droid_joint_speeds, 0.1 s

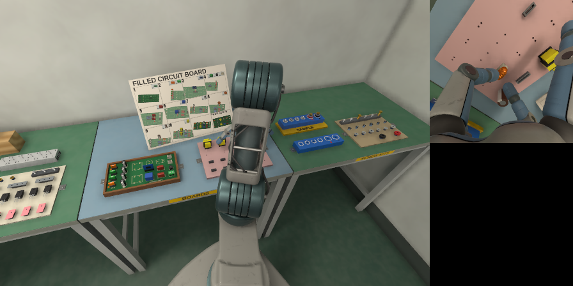R joints 39 9 13 111 0 56 -25, 428 -365 828, 0 0 -100, 92 -38 0, 16, tips 0 -18 157, 116 0 144, 0 17 156, -116 0 145. Torso joints 462. Base. Head -37 45. Camera 5 114 1436, 56 -42 -71, -60 -80 0

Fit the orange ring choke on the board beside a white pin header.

[0.00, 0.00, 0.00, 0.00, 0.00, 0.00, 0.00, 0.86, 0.000, 0.000, 0.000, 0.000, 0.000, 0.000, 0.000, 0.000, 0.000, 0.000, 0.000, 0.000, 0.000, 0.000, 0.000, 0.00, 0.00, 0.00]
